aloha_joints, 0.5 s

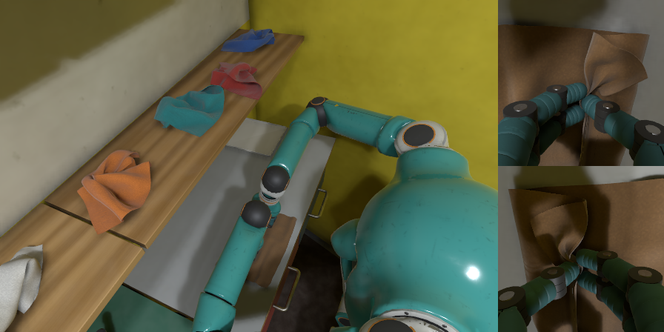R joints 82 49 -73 121 62 -86 -90, 426 -90 844, 24 1 -97, -97 0 -24, 0, tips 0 -10 145, 12 4 146, -12 3 147. L joints 76 35 -63 114 -125 99 87, 430 31 844, 26 0 -97, 97 0 26, 0, tips 0 9 146, 12 -3 147, -12 -3 147. Torso joints 452. Base. Camera 173 393 1659, 34 -61 -71, -91 -42 -7
[1.329, 0.606, -1.097, 1.985, -2.185, 1.723, 1.526, 0.00, 0.000, 0.009, 0.146, 0.012, -0.003, 0.147, -0.012, -0.003, 0.147, 1.434, 0.863, -1.269, 2.112, 1.078, -1.502, -1.578, 0.00, 0.000, -0.010, 0.145, 0.012, 0.004, 0.146, -0.012, 0.003, 0.147, 0.452, 0.000, 0.000, 0.000]

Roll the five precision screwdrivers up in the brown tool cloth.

[1.333, 0.606, -1.095, 1.951, -2.184, 1.706, 1.499, 0.00, 0.000, 0.001, 0.142, 0.012, 0.004, 0.144, -0.012, 0.003, 0.144, 1.436, 0.860, -1.268, 2.078, 1.081, -1.490, -1.606, 0.00, 0.000, -0.004, 0.143, 0.012, -0.001, 0.144, -0.012, -0.002, 0.145, 0.452, 0.000, 0.000, 0.000]
